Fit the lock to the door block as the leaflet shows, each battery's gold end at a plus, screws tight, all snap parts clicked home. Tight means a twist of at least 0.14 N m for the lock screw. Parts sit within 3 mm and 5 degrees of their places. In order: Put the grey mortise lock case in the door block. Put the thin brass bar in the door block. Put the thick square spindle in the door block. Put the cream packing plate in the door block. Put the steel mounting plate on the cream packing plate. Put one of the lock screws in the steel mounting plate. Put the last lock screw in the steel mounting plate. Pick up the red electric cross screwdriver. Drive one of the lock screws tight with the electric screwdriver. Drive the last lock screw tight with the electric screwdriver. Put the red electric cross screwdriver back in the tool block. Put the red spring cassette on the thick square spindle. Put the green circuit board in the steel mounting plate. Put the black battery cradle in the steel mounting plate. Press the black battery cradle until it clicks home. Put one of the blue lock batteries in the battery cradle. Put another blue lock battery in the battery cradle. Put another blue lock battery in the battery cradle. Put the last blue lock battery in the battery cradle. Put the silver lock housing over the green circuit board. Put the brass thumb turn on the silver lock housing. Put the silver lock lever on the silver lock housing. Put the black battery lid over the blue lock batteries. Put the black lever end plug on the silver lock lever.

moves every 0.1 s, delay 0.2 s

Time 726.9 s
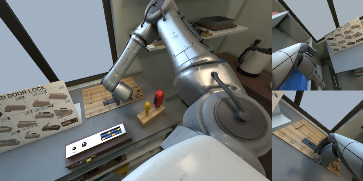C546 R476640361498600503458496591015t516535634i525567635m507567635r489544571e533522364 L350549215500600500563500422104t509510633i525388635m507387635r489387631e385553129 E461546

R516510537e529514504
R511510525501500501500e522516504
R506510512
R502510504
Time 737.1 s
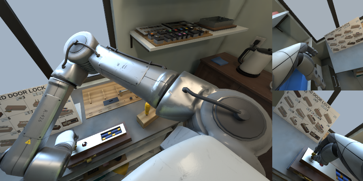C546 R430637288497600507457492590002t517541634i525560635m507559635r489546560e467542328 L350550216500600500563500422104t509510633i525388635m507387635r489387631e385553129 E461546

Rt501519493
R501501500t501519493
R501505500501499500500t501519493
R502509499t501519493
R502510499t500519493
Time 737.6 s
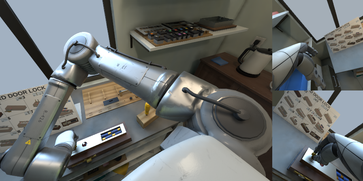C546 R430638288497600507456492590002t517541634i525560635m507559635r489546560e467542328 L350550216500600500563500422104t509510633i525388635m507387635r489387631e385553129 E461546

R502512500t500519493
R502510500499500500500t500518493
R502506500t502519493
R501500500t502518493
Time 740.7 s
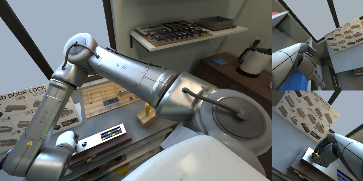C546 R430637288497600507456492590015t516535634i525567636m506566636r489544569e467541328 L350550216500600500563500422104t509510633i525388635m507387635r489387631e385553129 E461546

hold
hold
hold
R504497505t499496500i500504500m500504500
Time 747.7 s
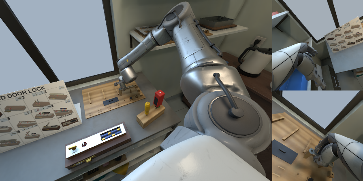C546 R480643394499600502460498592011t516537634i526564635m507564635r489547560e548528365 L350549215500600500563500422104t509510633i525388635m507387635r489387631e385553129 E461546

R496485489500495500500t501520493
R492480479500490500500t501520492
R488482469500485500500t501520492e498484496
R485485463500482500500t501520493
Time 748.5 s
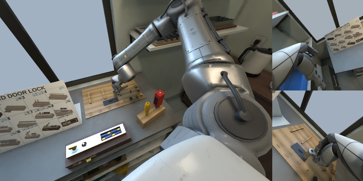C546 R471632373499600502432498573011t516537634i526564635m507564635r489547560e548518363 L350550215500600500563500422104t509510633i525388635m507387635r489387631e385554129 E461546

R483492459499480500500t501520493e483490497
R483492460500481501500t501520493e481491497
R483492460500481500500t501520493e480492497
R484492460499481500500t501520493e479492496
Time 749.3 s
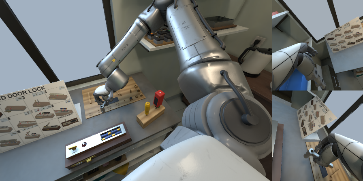C546 R456626339498600501403498524011t516537634i526564635m507564635r489547560e533511360 L350550215500600500563500422104t509510633i525388635m507387635r489387631e385554129 E461546

R484494460499481501500t501520492
R484494460499481500500t500520492i498491497
R484495460499481500500t500520493
R483496461500480500500t500520493
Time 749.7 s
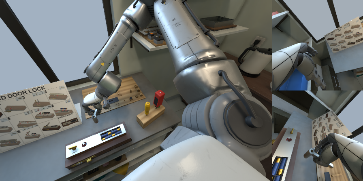C546 R448624322498600500400498496011t516537634i526564635m507564635r489547560e519507355 L350550215500600500563500422104t509510633i525388635m507387635r489387631e385553129 E461546

R483497461500481500500t500520493
R484498461500481501500t500520493
R487500466499484501500t500520493
R490503474499487500500t500520493
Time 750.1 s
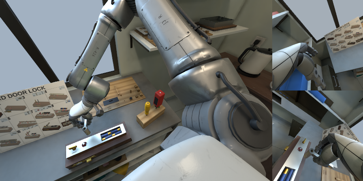C546 R441623306498600500405498468011t516537634i525564635m507564635r489547560e504503347 L350550216500600500563500422104t509510633i525388635m507387635r489387631e385553129 E461546

R495506486500493500500t500520493
R499508495t500520493
R501505499t500520493
Rt500520493
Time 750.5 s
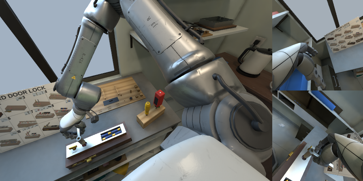C546 R438626299499600500410499456011t516537634i525564635m507564635r489547560e497505344 L350550216500600500563500422104t509510633i525388635m507387635r489387631e385553129 E461546

Rt500520493
Rt500520493
R501499500500500501500t499520493
R502502501t499520493
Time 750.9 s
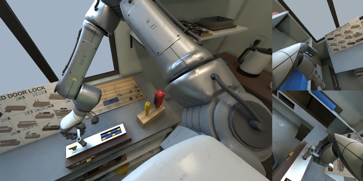C546 R438626298498600499410498457011t516537634i525564635m507564635r489547560e496506344 L350550216500600500563500422104t509510633i525388635m507387635r489387631e385553129 E461546

R502505501500500502500t499520493
R502505500t499520493
R501503500t499520492
R501503500t499520492
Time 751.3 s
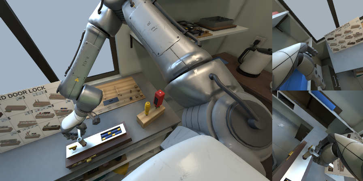C546 R438628299497600499410497457011t516537634i525564635m507564635r489547560e498509347 L350550216500600500563500422104t509510633i525388635m507387635r489387631e385553129 E461546

R501503499t499520493
Rt499519493
Rt499519493
R502499500t499520493
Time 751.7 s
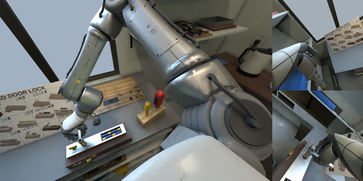C546 R437630299497600499410497457011t516537634i525564635m507564635r489547560e498511348 L350550216500600500563500422104t509510633i525388635m507387635r489387631e385553129 E461546

Rt499520493
Rt499519493
Rt499520493
R501500500t499520493
R501503500t498520493
R502505500t498520493
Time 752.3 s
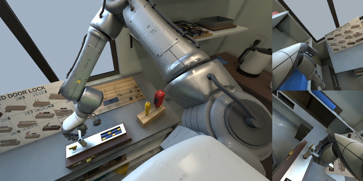C546 R438630299497600499410497457011t516537634i525564635m507564635r489547560e498511348 L350550216500600500563500422104t509510633i525388635m507387635r489387631e385553129 E461546

R502505500t498520493
R501504500t498520493
Rt498520493
Rt498520493
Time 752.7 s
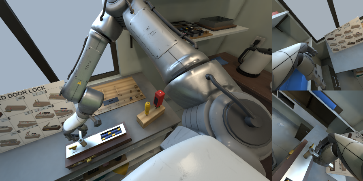C546 R438632299497600499410497457011t516537634i525564635m507564635r489547560e497514349 L350550216500600500563500422104t509510633i525388635m507387635r489387631e385553129 E461546

Rt498520493
Rt498520493
R502500500t498520493
R502502500t498520493
R502504499t498520492
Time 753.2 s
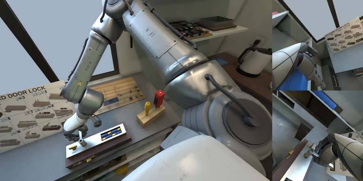C546 R437633299497600499410497457011t516537634i525564635m507564635r489547560e497514349 L350550216500600500563500422104t509510633i525388635m507387635r489387631e385553129 E461546

R502507498t498520492
R502508498t498519493e501515506
R503508498t497519493e502516507
R504509497t497519493i499491497
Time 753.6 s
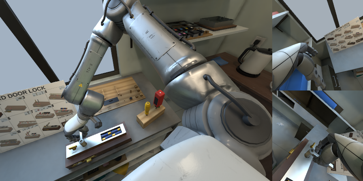C546 R437635299496600500410496457010t516537634i525564635m507564635r489547560e498518350 L350550216500600500563500422104t509510633i525388635m507387635r489387631e385553129 E461546

R503508497t497519493
R503504498t497519493m500492497
R502498499t497520493
R502494500t497520493
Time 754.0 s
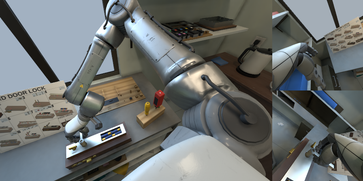C546 R437636298496600500410496457011t516537634i526564635m507564634r489547560e498520351 L350550216500600500563500422104t509510633i525388635m507387635r489387631e385554129 E461546

R502494500t497520493
Rt497520493m499491496
Rt497519493
Rt497519493
R502499500t497519493
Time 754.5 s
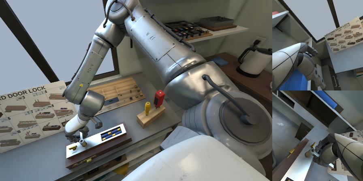C546 R438635298497600499410497457011t516537634i526565635m507565635r489547560e499519351 L350550215500600500563500422104t509510633i525388635m507387635r489387631e385554129 E461546

Rt497519493
Rt497519493
Rt497519493
Rt497519493
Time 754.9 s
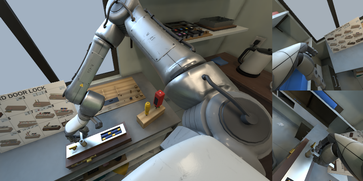C546 R438635298496600499410496457011t516538634i526565635m506564635r489547560e499519351 L350550216500600500563500422104t509510633i525388635m507387635r489387631e385554129 E461546

R501499500t497519493
Rt497519492
Rt497519492
Rt496519492
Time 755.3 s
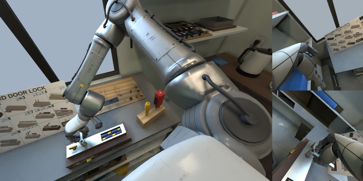C546 R438635298496600499410497457011t516537633i526565635m506564635r489547560e498519351 L350550216500600500563500422104t509510633i525388635m507387635r489387631e385554129 E461546

Rt497513496i499494498m500494498
Rt499503500i500499500m500499500
Rt500500501i500501500m500501500
Rt500500499
Rt500500499i500501500m500501500
R502500500t500499499i500501500m500501500
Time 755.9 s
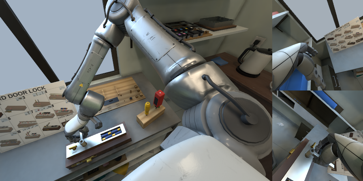C546 R437635299496600499410497457014t516536634i526566635m507566635r489547560e498519351 L350550216500600500563500422104t509510633i525388635m507387635r489387631e385554129 E461546

Rt500497500i500504500m500503500
Ri500503500
Rr500499501
Rt500499500m500501500r500498505
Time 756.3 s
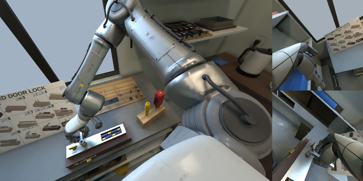C546 R438635299496600499410497457019t516533634i526569635m507568635r489547560e498519351 L350550216500600500563500422104t509510633i525388635m507387635r489387631e385554129 E461546

Rt500499501m500501500r500499506
Rt500499501r500499506
Rr500499505
Rt500499500r500498504
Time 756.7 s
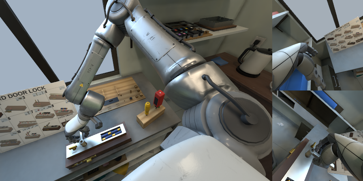C546 R438635298497600499410497457021t515532634i526569635m507570635r489545566e498519351 L350550216500600500563500422104t509510633i525388635m507387635r489387631e385554129 E461546

Rr500499503
R501497500
R501489500
R501480501500501500500
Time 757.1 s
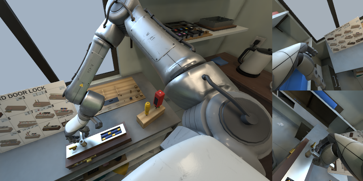C546 R438635298496600499410497457022t515531634i526569635m507570635r489543571e498519351 L350550216500600500563500422104t509510633i525388635m507387635r489387631e385554129 E461546

R502471502500502500500
R504467507500504500500
R506469517500510500500
R508477526499515500500
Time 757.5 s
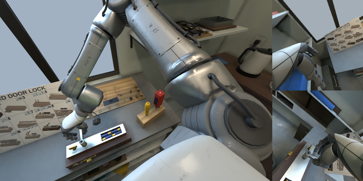C546 R438624300496600500409496460022t515531634i526570635m507570635r489544571e501507348 L350550216500600500563500422104t509510633i525388635m507387635r489387631e385554129 E461546

R509488531499518500500
R509496532500519500500
R509501531500519499500
R509504530500518499500
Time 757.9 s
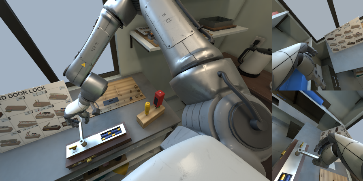C546 R441618312496600500401496483023t515531634i526570635m507570635r489544571e513504352 L350550216500600500563500422104t509510633i525388635m507387635r489387631e385554129 E461546

R509506530501518500500
R509507531501518500500
R510509532501518500500e515515510
R509510531500519500500e512515509
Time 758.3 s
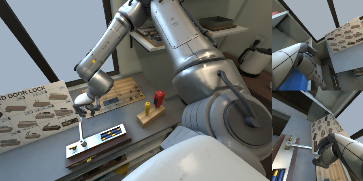C546 R444621325497600500401497510023t515531634i526570635m507570635r489544571e522510357 L350550216500600500563500422104t509510633i525388635m507387635r489387631e385554129 E461546

R509512531500519500500e511517509
R509512531501518500500e510517508
R509513531501518500500e508517507
R509514531500518500500e506517506
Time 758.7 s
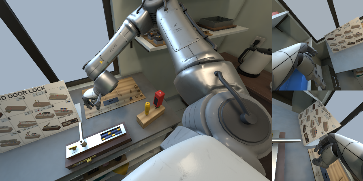C546 R447626339498600501407497537023t515531634i526570635m507570635r489544571e528516361 L350550215500600500563500422104t509510633i525388635m507387635r489387631e385554129 E461546

R509515531500519500500e504517506
R509515530501519500500e502517505
R509516531501518500500e502518505
R509517531501518500500e499519504
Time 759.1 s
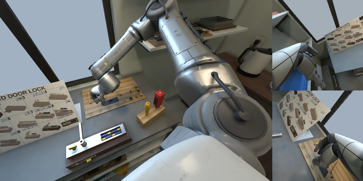C546 R451632352498600501421498561023t515531634i526570635m507570635r489544571e530523363 L350550215500600500563500422104t509510633i525388635m507387635r489387631e385554129 E461546

R509518531501518500500e499518504
R508519530500518500500e497518503
R508520531500518501500e494519502
R509521529501518500500e493519502
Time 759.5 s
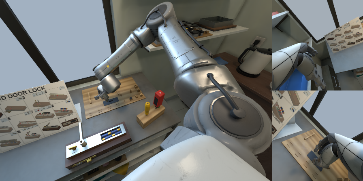C546 R454640365499600502439498580023t515531634i526570635m507570635r489544571e531530365 L350550215500600500563500422104t509510633i525388635m507387635r489387631e385554129 E461546

R507519523501514500500
R505517516501510500500
R503513508
R502509503
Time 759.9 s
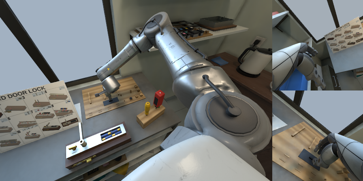C546 R456649376499600502458498591023t515531634i526570635m507570635r489544571e529538366 L350550215500600500563500422104t509510633i525388635m507387635r489387631e385554129 E461546

R502505500
hold
R501499499
hold
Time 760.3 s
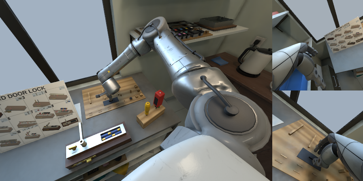C546 R457651376499600503458497591023t515531634i526570635m507570635r489544571e528540366 L350550215500600500563500422104t509510633i525388635m507387635r489387631e385554129 E461546

hold
R501502500500501501500t500501500i499499500
R501505501
R501509501t501507498i499497499m500497499
R501511500t500501500i500498500m500499500
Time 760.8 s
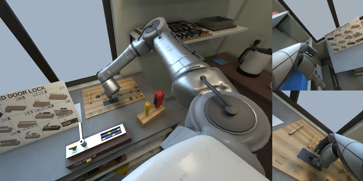C546 R457652377499600503459497591022t515531634i525569636m507570635r489544571e528541366 L350550215500600500563500422104t509510633i525388635m507387635r489387631e385554129 E461546

R502513499t500501500i500499500
R502512500t500508498i500496499m500497499r500500499
R501508500t500499500i500499500m500499500r500500501
R501505500t500502500i500499500m500499500r500500501
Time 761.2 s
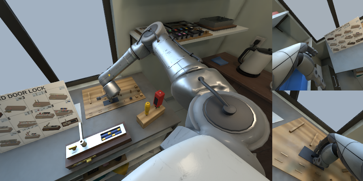C546 R457658377498600503459497591015t516535634i525566635m507568635r489544571e527545366 L350550215500600500563500422104t509510633i525388635m507387635r489387631e385554129 E461546

Rt500508498i499496499m500496499r500500498
Rt500499500i501500500m500500501r499500500
R501501500t499496501i501502501r500500501
Rm500502501
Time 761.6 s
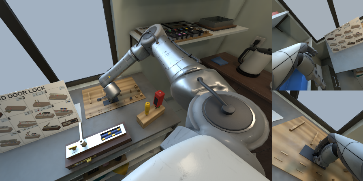C546 R457659377498600503459497591007t517541632i525563634m507565634r489543570e527546366 L350550215500600500563500422104t509510633i525388635m507387635r489387631e385554129 E461546

R501500499499500500500t499495502i500500501m500499501
Rt500500501i500496500m500495500
Rt500502501i500494500
Ri500494500m500494500
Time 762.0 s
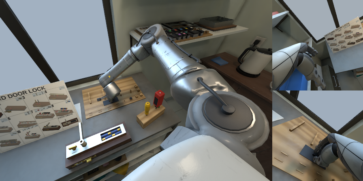C546 R456659377498600502459498591011t516537634i526565636m507565636r489544572e527546366 L350550215500600500563500422104t509510633i525388635m507387635r489387631e385554129 E461546

Rt500503501i500494500m500495500
Rt501505500i499499499m500500499
Rt501506500i499500499
Rt501507499i499498499m500498499
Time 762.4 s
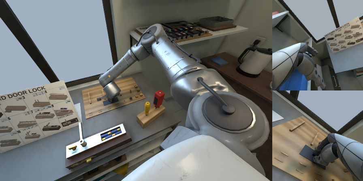C546 R456659377498600502459498591006t516538635i526560636m507561636r489544572e527546366 L350550215500600500563500422104t509510633i525388635m507387635r489387631e385554129 E461546

Rt501510496i499492498m500493498r500500498
Rt502518493i498487496m499489496r500500497
Rt502522491i497486495m499488495r500500497
Rt502522491r500500497
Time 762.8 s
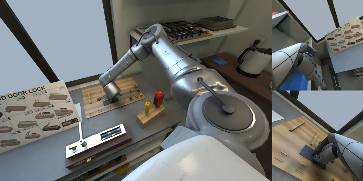C546 R456659377498600502459498591001t517542634i526559636m507559635r489544570e527546366 L350550216500600500563500422104t509510633i525388635m507387635r489387631e385554129 E461546

Rt502522491r500500497
Rt502521491r500500497
Rt502521492r500500497
R502500499t502521492r500501497
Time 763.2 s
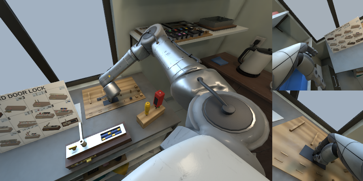C546 R456659377498600502459498591000t517542634i526559636m507559635r489544566e527546366 L350550215500600500563500422104t509510633i525388635m507387635r489387631e385554129 E461546

R502494499t502521492r500501497
R502487497t502521491r500501497
R504480485t502522491m499491495
R508477471t502522491r500501498
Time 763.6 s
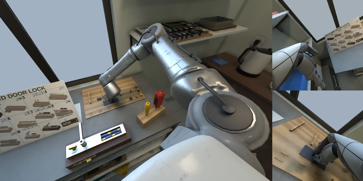C546 R457656376498600502459498591000t517542634i525558636m507558635r489545562e528544366 L350550215500600500563500422104t509510633i525388635m507387635r489387631e385554129 E461546

R510477459t502521491
R511478451t502521491r499502499
R511479447t502521491e489489497
R512481446t502521491e484491496
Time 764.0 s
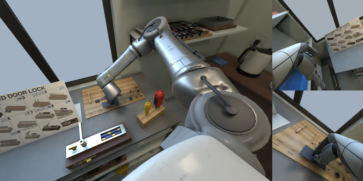C546 R460647361498600502459497591000t517542634i525558636m506558635r489546560e529539366 L350550215500600500563500422104t509510633i525388635m507387635r489387631e385554129 E461546

R512482446t502521492
R513483445t502521492
R513484445t501521492
R513485445t501522492
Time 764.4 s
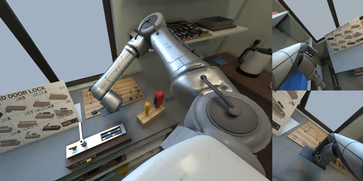C546 R465639338498600502459497591000t517541634i525558636m506558635r488547560e522536364 L350550215500600500563500422104t509510633i525388635m507387635r489387631e385554129 E461546

R512487445t501522492
R511490447t501522492
R510495456t501522491
R508501468t501521491
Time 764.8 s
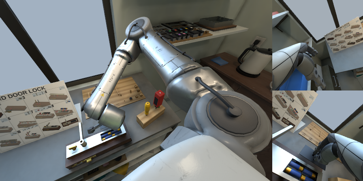C546 R469634316498600502459497591000t517542635i525558636m506558635r488547560e507541360 L350550216500600500563500422104t509510633i525388635m507387635r489387631e385554129 E461546

R505506483t501521491
R503509494t501521491
R502507499t501521492
Rt501521492
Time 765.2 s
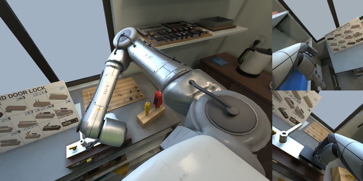C546 R471636307498600502459498591000t517542634i525558636m506558635r488547560e499547356 L350550216500600500563500422104t509510633i525388635m507387635r489387631e385554129 E461546

Rt501521492
Rt501521492
R501499499t501521492e496496498
R501500499501498500500t501521492e493494496
R501502499501497501500t501521492e492495495
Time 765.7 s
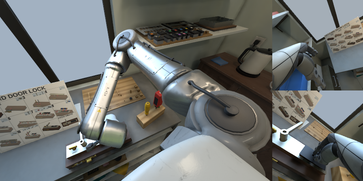C546 R471637307499600502459498591000t517541634i525558636m506558635r488547560e498547356 L350550216500600500563500422104t509510633i525388635m507387635r489387631e385554129 E461546

R501504499501498501500t501521492e490494494
R501504499t500521492e490494494
R502504500t500521492
R502503500t500521492
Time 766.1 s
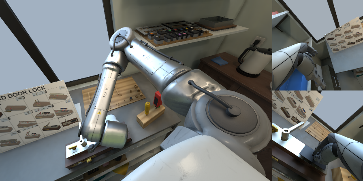C546 R471638307498600503457496590000t517541634i525558636m506558635r488547560e494545353 L350550216500600500563500422104t509510633i525388635m507387635r489387631e385553129 E461546

R502502500t500521492
Rt500521492
Rt500521492
Rt500521492
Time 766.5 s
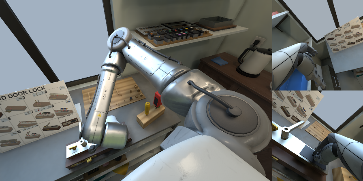C546 R471639307498600503457496590000t517541634i525558636m506558635r488547560e494546353 L350550216500600500563500422104t509510633i525388635m507387635r489387631e385554129 E461546

Rt500521492
Rt500521492
R501501499t500521492
R501504499t500521492
R501505499t500521492
R501507499t499520492i497487495
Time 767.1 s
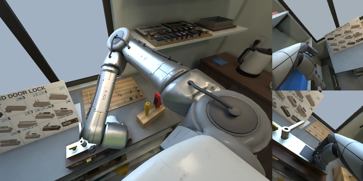C546 R471640307498600503457496590000t517542634i525558636m506558635r488547560e494546353 L350550216500600500563500422104t509510633i525388635m507387635r489387631e385554129 E461546

R501508500t499520493
Rt502521492i498487495m500490495
R501505499t502521492
R501501499t502521492
